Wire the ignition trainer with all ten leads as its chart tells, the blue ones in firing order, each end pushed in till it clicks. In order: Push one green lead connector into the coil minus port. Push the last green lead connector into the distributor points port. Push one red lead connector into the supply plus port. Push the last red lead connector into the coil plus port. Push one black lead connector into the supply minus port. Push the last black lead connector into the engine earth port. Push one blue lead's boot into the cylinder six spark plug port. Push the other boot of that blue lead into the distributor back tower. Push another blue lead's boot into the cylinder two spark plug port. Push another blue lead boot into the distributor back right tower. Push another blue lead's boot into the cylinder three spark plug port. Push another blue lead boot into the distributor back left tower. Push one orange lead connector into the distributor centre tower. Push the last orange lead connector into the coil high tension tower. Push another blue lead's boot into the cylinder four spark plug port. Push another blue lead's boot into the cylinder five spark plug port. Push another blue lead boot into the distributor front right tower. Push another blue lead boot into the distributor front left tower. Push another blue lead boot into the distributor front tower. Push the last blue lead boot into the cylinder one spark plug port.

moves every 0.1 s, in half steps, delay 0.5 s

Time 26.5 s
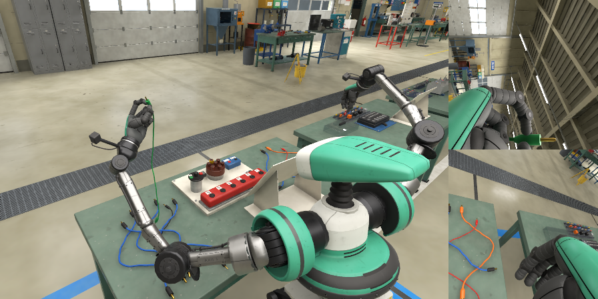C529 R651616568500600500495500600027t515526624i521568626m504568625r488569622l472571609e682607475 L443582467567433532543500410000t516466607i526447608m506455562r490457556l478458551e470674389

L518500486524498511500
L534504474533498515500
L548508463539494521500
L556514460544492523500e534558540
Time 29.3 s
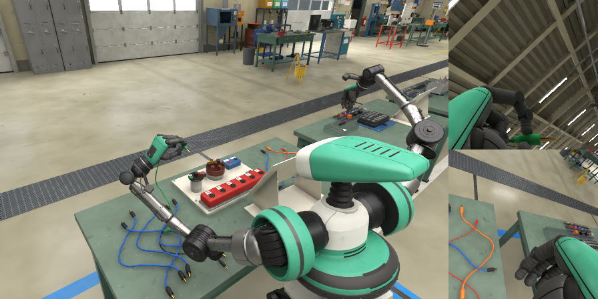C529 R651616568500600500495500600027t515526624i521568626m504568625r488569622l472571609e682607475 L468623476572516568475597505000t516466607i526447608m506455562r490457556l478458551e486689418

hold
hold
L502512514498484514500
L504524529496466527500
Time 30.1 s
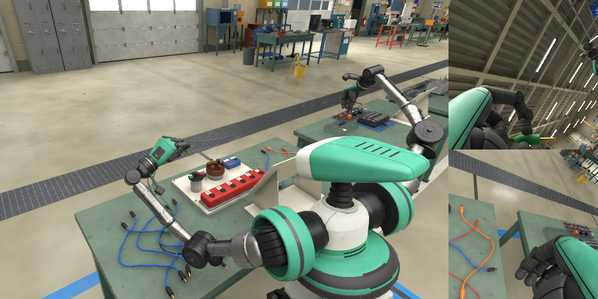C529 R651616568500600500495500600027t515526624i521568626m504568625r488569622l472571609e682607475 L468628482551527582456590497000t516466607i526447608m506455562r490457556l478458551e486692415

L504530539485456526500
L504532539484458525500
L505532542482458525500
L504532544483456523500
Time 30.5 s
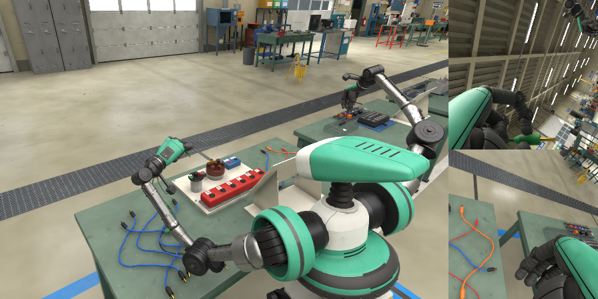C529 R651616568500600500495500600027t515526624i521568626m504568625r488569622l472571609e682607475 L467635490516539591440577478000t516466607i526447608m506455562r490457556l478458551e487697410

L503534546482456520500
L504536548480456519500
L503538550479456517500
L502540552476456513500e513490548
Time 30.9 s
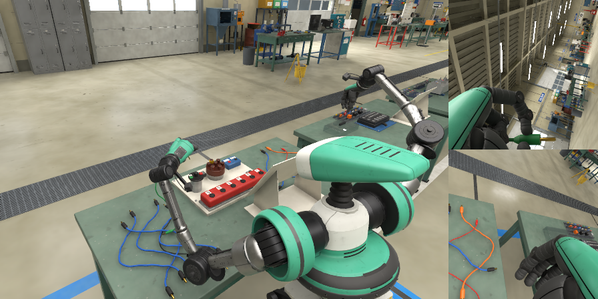C529 R651616568500600500495500600027t515526624i521568626m504568625r488569622l472571609e682607475 L466643498479548585437560450000t516466607i526447608m506455562r490457556l478458551e487699405

L500544555474456512500e519488562
L501546560475454510500
L499550564476454509500
L499554568475456506500
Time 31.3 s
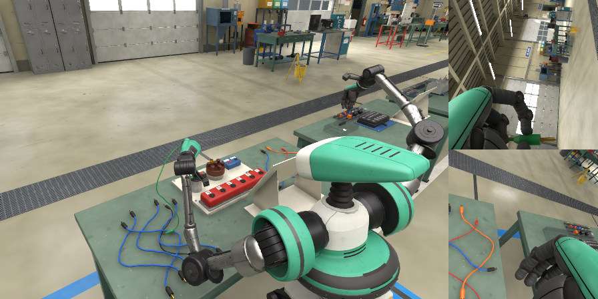C529 R651616568500600500495500600027t515526624i521568626m504568625r488569622l472571609e682607475 L466650507446553565450542425000t516466607i526447608m506455562r490457556l478458551e487698407

L499558568474458503500
L499562568475460501500
L501570569479464503500e538456569
L501578564482470500500e531454557
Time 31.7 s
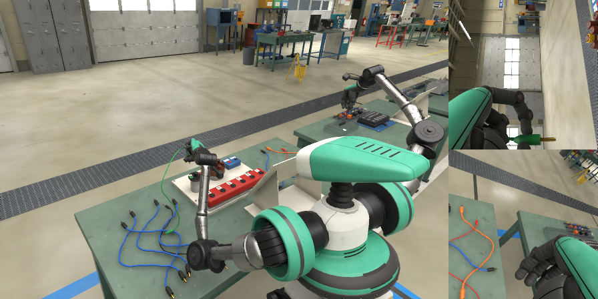C529 R651616568500600500495500600027t515526624i521568626m504568625r488569622l472571609e682607475 L465660518425556534475524406000t516466607i526447608m506455562r490457556l478458551e492695421

L497580549489482499500e528474535
L495574533e520496514
L499560517
L501542507
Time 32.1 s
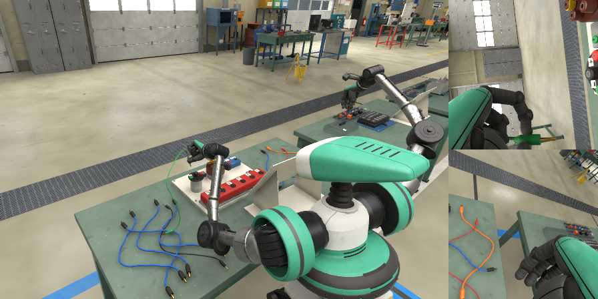C529 R651616568500600500495500600027t515526624i521568626m504568625r488569622l472571609e682607475 L463672531418557500504506400000t516466607i526447608m506455562r490457556l478458551e500687437

L499522502
hold
hold
hold
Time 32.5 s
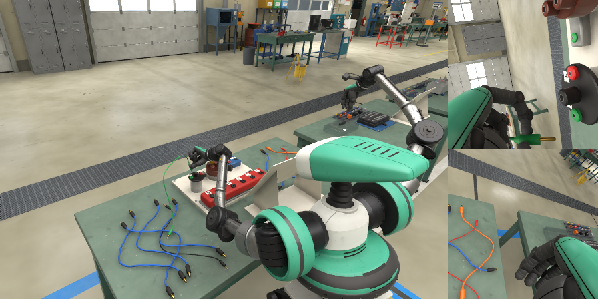C529 R651616568500600500495500600027t515526624i521568626m504568625r488569622l472571609e682607475 L462688540418555487516499401000t516466607i526447608m506455562r490457556l478458551e505684442

hold
hold
hold
hold
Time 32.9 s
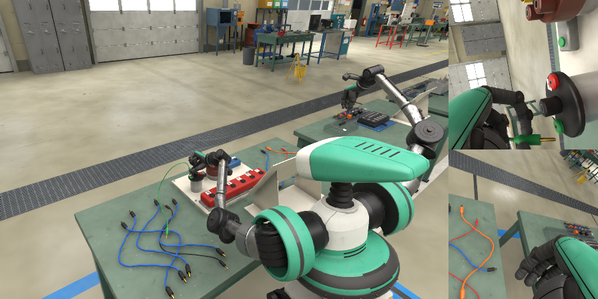C529 R651616568500600500495500600027t515526624i521568626m504568625r488569622l472571609e682607475 L462692541418556487515500401000t516466607i526447608m506455562r490457556l478458551e505685441

L498498499513500500500
L496496498525500499500
L493498497530500497500
L493496497529500498500
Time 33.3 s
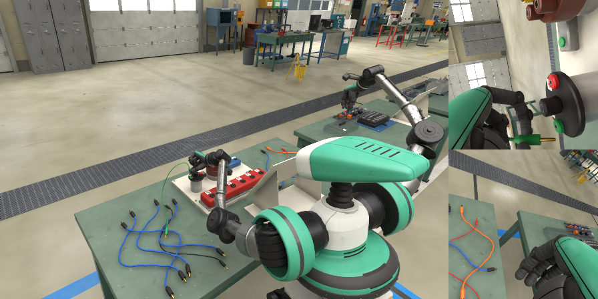C529 R651616568500600500495500600027t515526624i521568626m504568625r488569622l472571609e682607475 L462692541418556487515500401000t516466607i526447608m506455562r490457556l478458551e505685441

L495498497529500498500
L495498497529500498500
L493500497529502498500
L495502497528502498500
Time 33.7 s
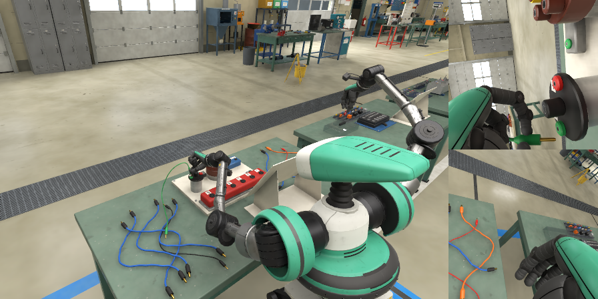C529 R651616568500600500495500600027t515526624i521568626m504568625r488569622l472571609e682607475 L462692541419558494515511402000t516466607i526447608m506455562r490457556l478458551e503689438

L495500497518500500500
hold
L500500500
hold
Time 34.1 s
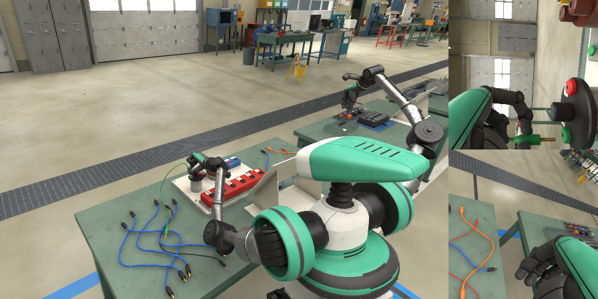C529 R651616568500600500495500600027t515526624i521568626m504568625r488569622l472571609e682607475 L461692541420559508515532406000t516466607i526447608m506455562r490457556l478458551e502694432

hold
hold
hold
hold
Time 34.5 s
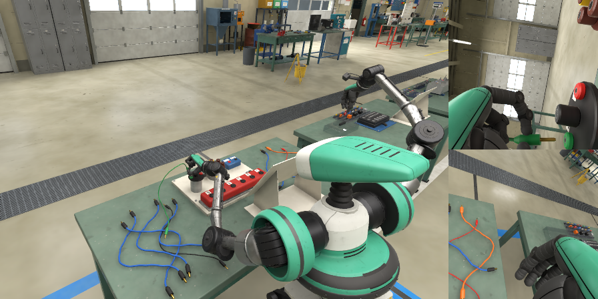C529 R651616568500600500495500600027t515526624i521568626m504568625r488569622l472571609e682607475 L460692541420558515514542410000t516466607i526447608m506455562r490457556l478458551e502696430

L500502500502500501500
L503506499
L501508498503500499500
L501506498
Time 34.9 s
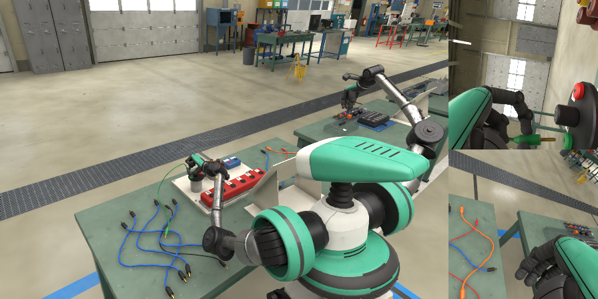C529 R651616568500600500495500600027t515526624i521568626m504568625r488569622l472571609e682607475 L460692541420558515514542410000t516466607i526447608m506455562r490457556l478458551e502696430

L501506498502500501500
L500508500
L500508500
L500506500
hold
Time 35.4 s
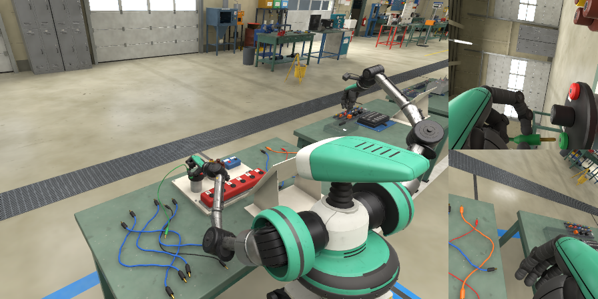C529 R651616568500600500495500600027t515526624i521568626m504568625r488569622l472571609e682607475 L461693541420558516514543411000t516466607i526447608m506455562r490457556l478458551e502697429

hold
hold
L501500498
hold
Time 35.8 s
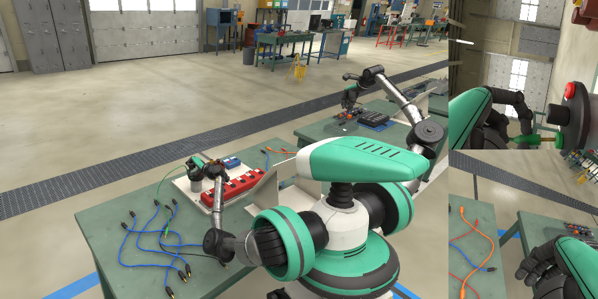C529 R651616568500600500495500600027t515526624i521568626m504568625r488569622l472571609e682607475 L461695541420558516514544411000t515466607i526447608m506455562r490457556l478458551e502698429

hold
hold
Lt503490494i494508495
Lt503491495
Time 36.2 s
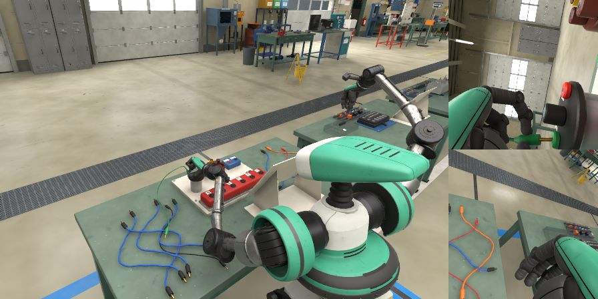C529 R651616568500600500495500600027t515526624i521568626m504568625r488569622l472571609e682607475 L461695541420558516514544411000t515465607i526447608m506455562r490457556l478458551e502698429

L502498501t504492496i496508495
L504498502t504493496
L506498501t503492496
L509498500t502493496
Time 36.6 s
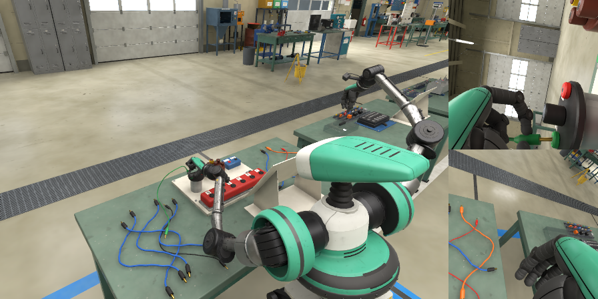C529 R651616568500600500495500600027t515526624i521568626m504568625r488569622l472571609e682607475 L461695541420558516514544411000t516465607i526447608m506455562r490457556l478458551e502698429

L509500500t501493497i500508495
L506500501
L506500501
L506500501
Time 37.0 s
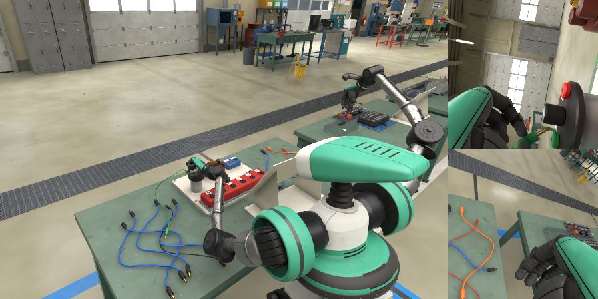C529 R651616568500600500495500600027t515526624i521568626m504568625r488569622l472571609e682607475 L461695541420558516514544411000t516465607i520445609m506455562r490457556l478458551e502698429

L504504500t501492496
L500506500t500492495
L500506500t500492496
L500506500t500493496i501506496
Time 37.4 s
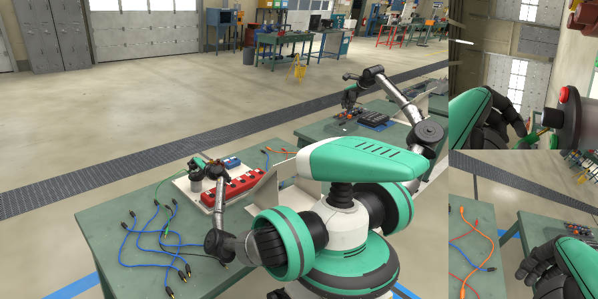C529 R651616568500600500495500600027t515526624i521568626m504568625r488569622l472571609e682607475 L463695541420558516514544411001t516466608i519446609m506455562r490457556l478458551e503698429

Lt502495497i501504497m500500501r500500501l501500501
Li501504498m500501503r500501502l501501502
Lm500501504r500501503l501501503
hold
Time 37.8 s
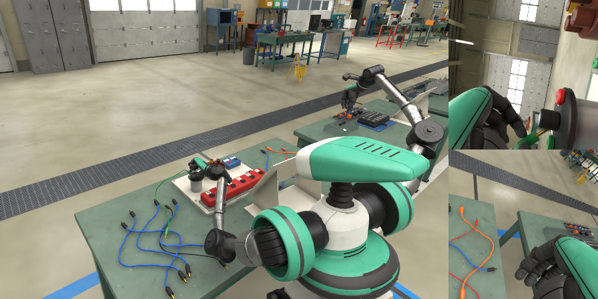C529 R651616568500600500495500600027t515526624i521568626m504568625r488569622l472571609e682607475 L463696542420558516514544411001t515467608i519446609m506455562r490457556l478458551e503698429

Lm500500502r500501502
Li501505497l500500501
L501488498t501493497i501507496m500500499r500500499l500500499
L501480498m500500498r500499498l500499498
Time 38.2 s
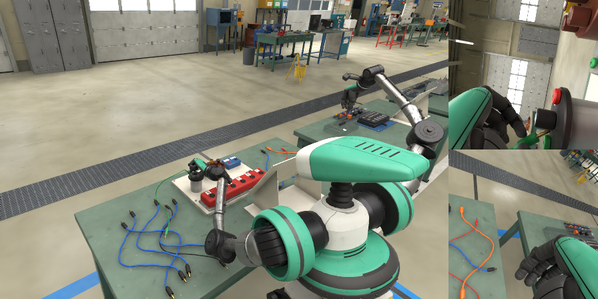C529 R651616568500600500495500600027t515526624i521568626m504568625r488569622l472571609e682607475 L464697542420558516514544411001t515467608i519445609m506456564r490458557l478459552e504699429

L500484500t500493497m500500497
Lr500499498
Lt501493496m500499498r500499498
hold
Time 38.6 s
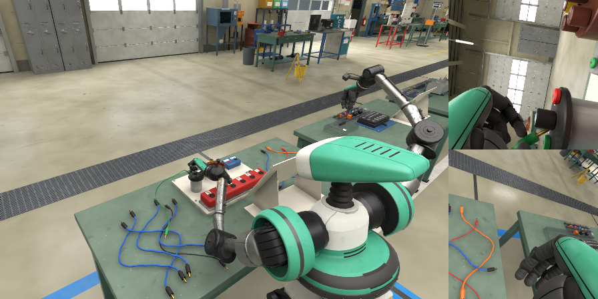C529 R651616568500600500495500600027t515526624i521568626m504568625r488569622l472571609e682607475 L464697542420558516514544411001t516466607i519445609m506456567r490459560l478460554e503699429

hold
hold
hold
L500498500489498504500
